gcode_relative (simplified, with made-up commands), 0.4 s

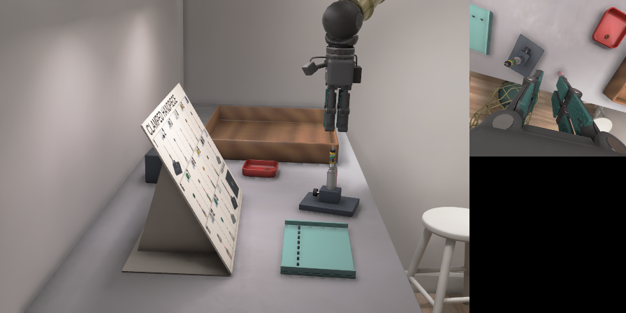R 554 -396 180, 0 0 -100, -27 -96 0, 28. Camera 1080 919 497, -21 -94 -28, -98 21 2

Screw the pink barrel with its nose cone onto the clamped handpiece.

G91 G1 X-15.6 Y-32.8 Z-19.3 A0.0 B0.5 C41.6 S28.0
